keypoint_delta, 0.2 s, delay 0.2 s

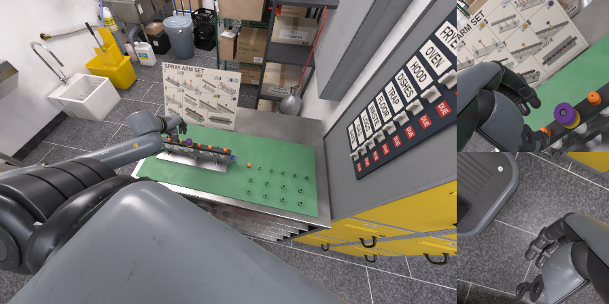R 272 916 -272, -40 62 -67, 31 78 54, 32, tips 17 23 124, 26 71 125, 6 71 124, -15 71 121. L -207 562 443, 2 100 4, -26 5 -96, 32, tips 16 -22 123, 26 -71 125, 6 -71 124, -13 -40 66. Base. Head 31 57. Camera 1618, 0 84 54, 100 0 0

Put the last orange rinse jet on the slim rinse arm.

R500500500501504503499497498t500500500i500500499m500499500r500500500 L596505480494500495502501502t500501500i500498500m500498500r500500501 B500500500
